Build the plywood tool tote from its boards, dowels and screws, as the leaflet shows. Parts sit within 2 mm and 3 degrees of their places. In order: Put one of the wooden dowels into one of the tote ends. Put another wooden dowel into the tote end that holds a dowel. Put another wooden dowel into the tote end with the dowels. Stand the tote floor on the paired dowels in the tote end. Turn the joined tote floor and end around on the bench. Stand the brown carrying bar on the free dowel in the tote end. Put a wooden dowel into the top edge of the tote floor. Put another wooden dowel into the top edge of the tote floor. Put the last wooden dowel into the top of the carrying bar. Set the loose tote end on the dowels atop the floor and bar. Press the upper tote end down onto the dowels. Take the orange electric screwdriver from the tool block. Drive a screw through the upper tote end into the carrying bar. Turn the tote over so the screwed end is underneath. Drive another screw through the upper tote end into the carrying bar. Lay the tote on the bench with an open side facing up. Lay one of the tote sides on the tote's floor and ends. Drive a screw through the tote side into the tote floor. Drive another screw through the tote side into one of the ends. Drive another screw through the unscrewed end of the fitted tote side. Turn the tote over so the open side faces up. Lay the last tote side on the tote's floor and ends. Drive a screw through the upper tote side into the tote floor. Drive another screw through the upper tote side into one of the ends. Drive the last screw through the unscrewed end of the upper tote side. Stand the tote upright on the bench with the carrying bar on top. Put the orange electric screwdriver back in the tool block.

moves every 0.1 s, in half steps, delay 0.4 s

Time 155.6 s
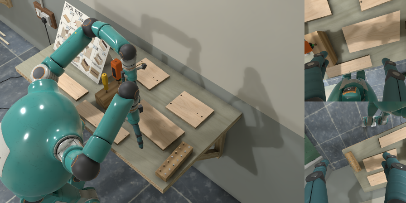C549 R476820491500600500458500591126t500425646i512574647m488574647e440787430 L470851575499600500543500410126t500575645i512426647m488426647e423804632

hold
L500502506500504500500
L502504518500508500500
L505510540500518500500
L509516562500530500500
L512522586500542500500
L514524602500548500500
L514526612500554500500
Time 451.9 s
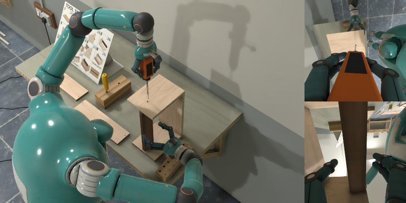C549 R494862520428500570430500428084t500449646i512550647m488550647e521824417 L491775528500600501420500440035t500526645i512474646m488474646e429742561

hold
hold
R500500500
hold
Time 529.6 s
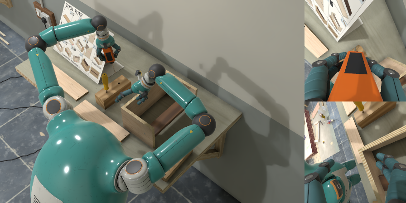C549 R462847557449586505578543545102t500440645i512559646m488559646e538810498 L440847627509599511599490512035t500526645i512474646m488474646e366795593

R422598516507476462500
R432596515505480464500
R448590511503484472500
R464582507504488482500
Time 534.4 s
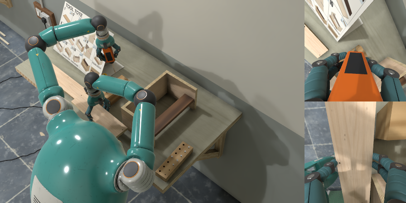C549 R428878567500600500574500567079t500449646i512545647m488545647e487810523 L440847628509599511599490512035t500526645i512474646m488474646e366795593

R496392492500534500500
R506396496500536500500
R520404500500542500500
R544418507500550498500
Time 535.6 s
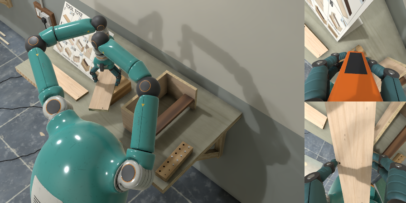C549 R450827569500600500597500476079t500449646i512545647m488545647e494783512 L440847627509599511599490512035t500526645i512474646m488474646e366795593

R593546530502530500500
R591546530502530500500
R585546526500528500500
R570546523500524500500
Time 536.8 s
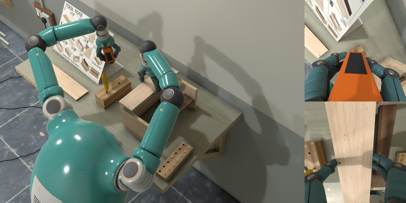C549 R493854582501600499573499431079t500449646i512545647m488545647e515798512 L440847628509599511599490512035t500526645i512474646m488474646e366795593

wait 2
R500500500
R502504500
R502510500
R504514500500498502500
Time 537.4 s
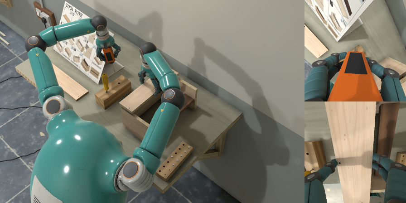C549 R493855582501600499573499431079t500449646i512545647m488545647e515799512 L440847627509599511599490512035t500526645i512474646m488474646e366795593

R502514502
R502514502
R500510500
R500504498
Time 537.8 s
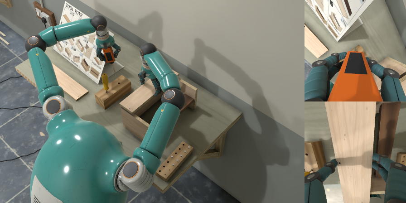C549 R493858582500600499573499432079t500449646i512545647m488545647e516800512 L440847627509599511599490512035t500526645i512474646m488474646e366795593

hold
hold
R500500500t500512500i500490500m500490500
Rt500501500i500500501m500500501
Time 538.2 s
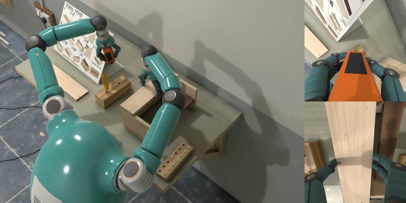C549 R493860583500600499573500432079t500449646i512545647m488545647e517801512 L440847628509599511599490512035t500526645i512474646m488474646e366795593

Rt500499500i500501500m500501500
Rt500497500i500502500m500502500
Rt500497500i500503500m500503500
Rt500493500i500509500m500509500
Ri500509500m500509500
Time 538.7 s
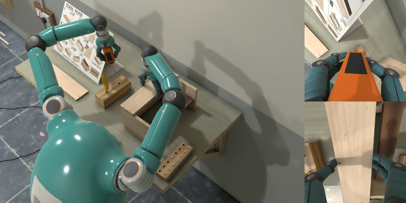C549 R493860583500600499573500432083t500447645i512547647m488547647e517801512 L440847627509599511599490512035t500526645i512474646m488474646e366795593

Rt500497500i500507499
hold
hold
hold
hold
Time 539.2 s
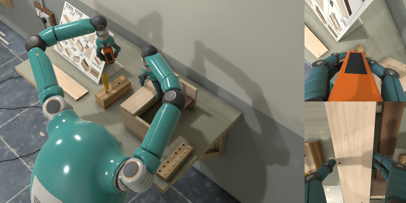C549 R493860583500600499573500432098t500441646i512556647m488556647e516801512 L440847627509599511599490512035t500526645i512474646m488474646e366795593

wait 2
R500498500
R500494500
R500488498
R500480498
R500474500
R500474500
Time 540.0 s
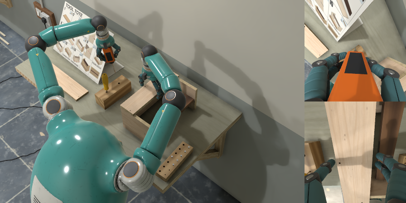C549 R493860583500600499573500432099t500441646i512558646m488557647e516801512 L440847627509599511599490512035t500526645i512474646m488474646e366795593

R500478500
R502484500
R500490500
hold
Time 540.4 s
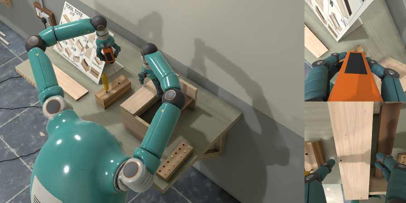C549 R493855583500600499573500432099t500441646i512558646m488557647e516799512 L440847627509599511599490512035t500526645i512474646m488474646e366795593

R500500498
hold
hold
hold
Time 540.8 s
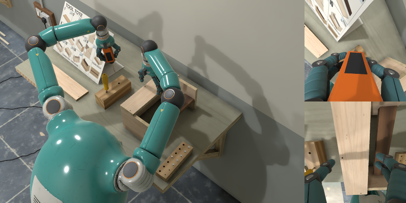C549 R493852583500600499573500432099t500441646i512558646m488557647e515798512 L440847627509599511599490512035t500526645i512474646m488474646e366795593

R504502498504502504500t500506500i500495500m500497499
R508502494510502510500t500514500i500488500m500490499
R518504486520500522500t500512500i500487500m500489500
R524508478529500531500i500488500m500488500e605510428
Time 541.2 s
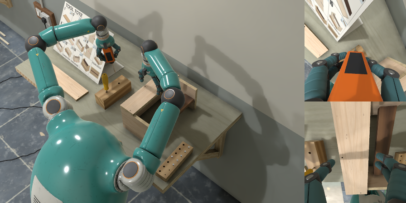C549 R493852582500600499573500432099t500441646i512558646m488557647e515798512 L440847627509599511599490512035t500526645i512474646m488474646e366795593

R531512471537500541500t500503500i500488500m500488500
R533512469541500547500t500503500i500488500m500488500
R535512467543500547500t500505500i500488500m500488500
R533514469543498547500t500508500i500495500m500490500
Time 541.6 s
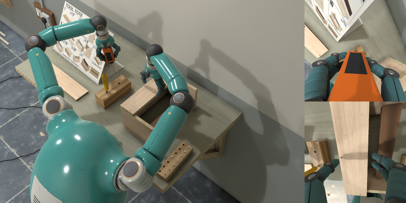C549 R496854580486598513572519433075t500454646i512545646m488546647e530799502 L440847628509599511599490512035t500526645i512474646m488474646e366795593

R533516469543498549500t500511500i500495500m500495500
R533518469543500549500t500512500i500496500m500496500
R533516471543500549500t500502500m500497500
R533516471543500549500t500508498i500490498m500491498
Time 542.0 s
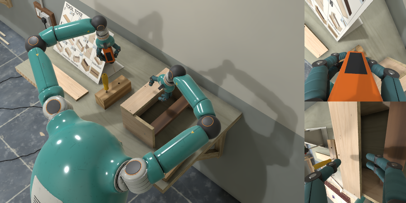C549 R502856574456579542558561446056t500459646i512532647m488532647e552813479 L440847627509599511599490512035t500526645i512474646m488474646e366795593

R533520473543500547500t500504499i500498499m500498499
R529518475541500545500t500512498i500494499m500494499
R518516486535500539500t500500501i500504501m500504501
R504514498527500531500
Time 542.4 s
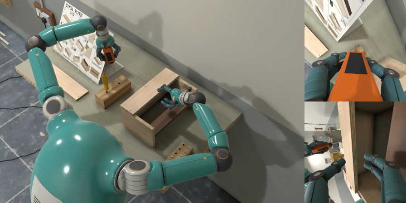C549 R509859568434542562531591471042t500468645i512527646m488527646e560838458 L440847627509599511599490512035t500526645i512474646m488474646e366795593

R488508512516500520500
R478504518508500510500
R480500518t500499500
R486502512e500496514
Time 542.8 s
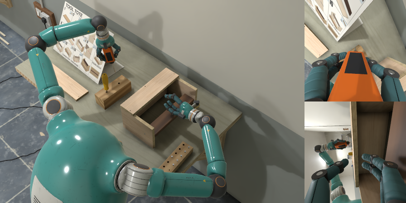C549 R513862565428506569504600496036t500473645i512526646m488526646e553864451 L440847627509599511599490512035t500526645i512474646m488474646e366795593

R492500506
hold
hold
hold
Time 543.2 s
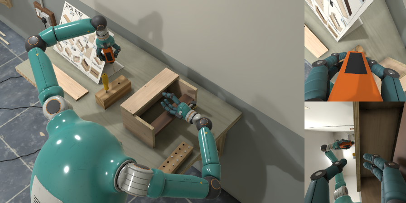C549 R509862568427500569500600500040t500471645i512528646m488528646e551868454 L440847627509599511599490512035t500526645i512474646m488474646e366795593

hold
R498502502
R494504504
R488506508
R480506512
R474506519500498500500
R470506523
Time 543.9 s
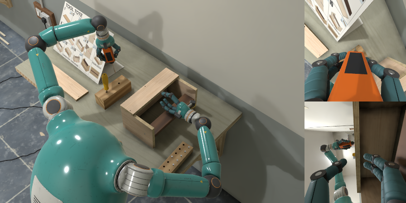C549 R508863569427500569500600500040t500471645i512528646m488528646e551867455 L440847627509599511599490512035t500526645i512474646m488474646e366795593

R469504527
R467502529
R471500525
R476500520
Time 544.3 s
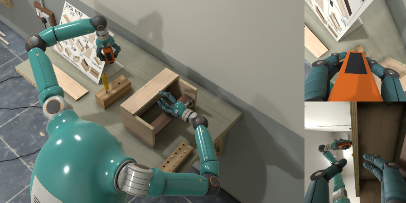C549 R504864572427500568500600500040t500471645i512528646m488528646e549869459 L440847627509599511599490512035t500526645i512474646m488474646e366795593

R482500514
R490500510
hold
hold
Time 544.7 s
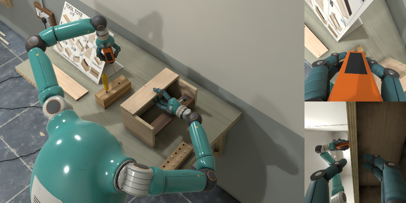C549 R497864578427500568500600500040t500471645i512528646m488528646e547869465 L440847627509599511599490512035t500526645i512474646m488474646e366795593

hold
Rt500505500i500495500m500495500
hold
Rt500505500m500495500
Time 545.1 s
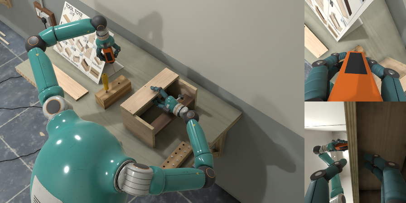C549 R496865580427500568500600500040t500471645i512528646m488528646e547869466 L440847627509599511599490512035t500526645i512474646m488474646e366795593

Rt500505500i500496500m500495500
Rt500505500i500496500m500495500
Rt500505500i500496500m500495500
Rt500505500i500496500m500495500
R498500500t500505500i500496500m500495500
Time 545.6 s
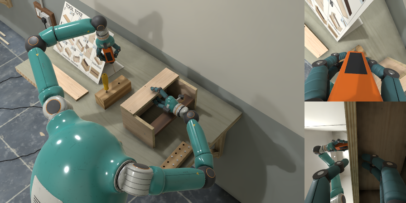C549 R496865580427500568500600500029t500477645i512523646m488522646e547869466 L440847627509599511599490512035t500526645i512474646m488474646e366795593

Rt500505500i500496500m500495500
Rt500500499i500496500m500495500
Rt500499500i500496500m500495500
Ri500496500m500495500
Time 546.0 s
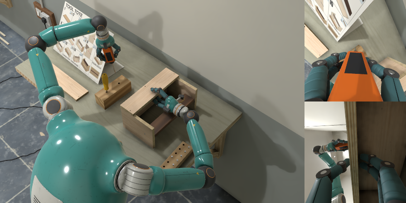C549 R496865580427500568500600500018t500483646i512518646m488517646e547869466 L440847627509599511599490512035t500526645i512474646m488474646e366795593

Ri500496500m500501500
Ri500496501
Ri500495500
Rt500514495i500491496m500488496
Rt500527486i500481489m500478490
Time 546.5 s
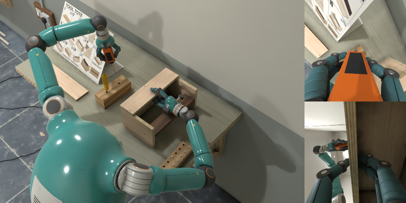C549 R495865580427500568500600500014t500482646i512513646m488512647e547869466 L440847627509599511599490512035t500526645i512474646m488474646e366795593

Rt500535478i500473484m500471485
hold
Ri500473485
hold
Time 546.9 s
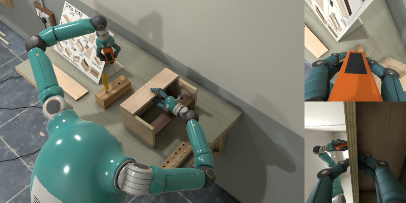C549 R495865580427500568500600500009t500485645i512511646m488511646e547869466 L440847627509599511599490512035t500526645i512474646m488474646e366795593

Rm500472485
hold
R502496498
R502488498500500502500
R504476496498500504500
R506460492494500506500
R510444490488500512500
R512432488482500518500
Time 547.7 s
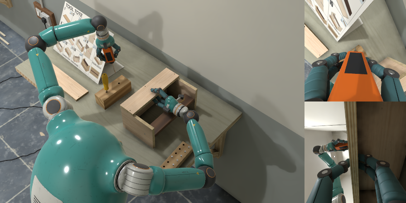C549 R496864580427500568500600499008t500486644i512511646m488511646e547869466 L440847628509599511599490512035t500526645i512474646m488474646e366795593

R514426486473500527500
R514422486461498537500
R512428486453498543500
R510438488449498545500
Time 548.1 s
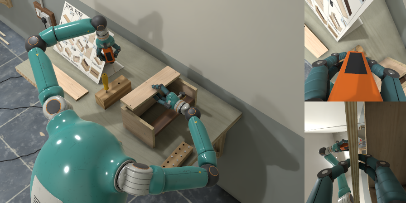C549 R498853578427500568491599491008t500486644i512511646m488511646e551862465 L440847627509599511599490512035t500526645i512474646m488474646e366795593

R508456492449498547500e518440492
R504472496447500549500e512450494
R502486498447500547500
R500492498447498547500
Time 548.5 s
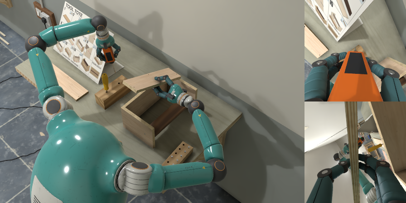C549 R500838575427500568463584461008t500486644i512511646m488511646e557848463 L440847627509599511599490512035t500526645i512474646m488474646e366795593

R500496500447498547500t500532481m500471484
R500496500447498549500
R500498500447500547500
R500500498447500547500
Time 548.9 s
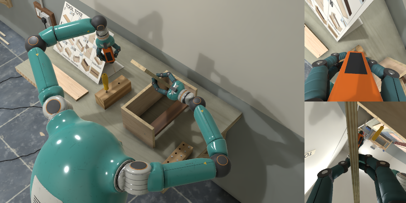C549 R501834574427499568439545435008t500486644i512511646m488511646e559839462 L440847627509599511599490512035t500526645i512474646m488474646e366795593

R498500498447498547500
R500502500447498547500
R500500500447498549500
R500502500447498547500
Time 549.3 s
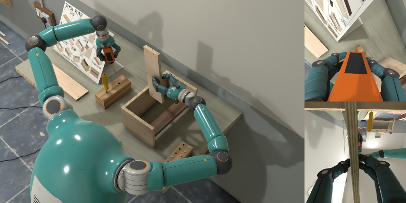C549 R501833574427500569431493427008t500486644i512511646m488511646e560833462 L440847627509599511599490512035t500526645i512474646m488474646e366795593

R498508500447498547500
R496518502447500547500
R492536506447500547500
R488552510447500547500
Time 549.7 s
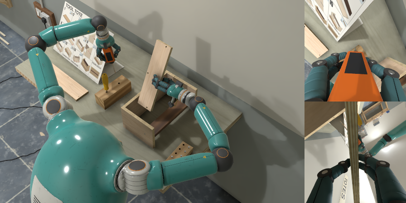C549 R501834574427499568444443440008t500486644i512511646m488511646e560829462 L440847627509599511599490512035t500526645i512474646m488474646e366795593

R484564514451500545500
R484568514459500539500e491524526
R484566512467498533500e491526526
R486558512474498523500e490530522
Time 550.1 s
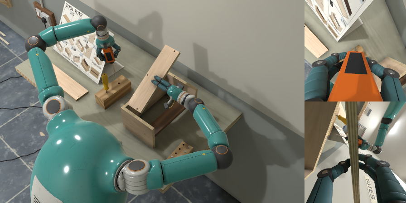C549 R500842576427500569472409470008t500485644i512511646m488511646e559829465 L440847627509599511599490512035t500526645i512474646m488474646e366795593

R488552510482500514500e490532518
R492540508492500508500i500474486m500471483e492524512
R496534504496500504500
R498524502
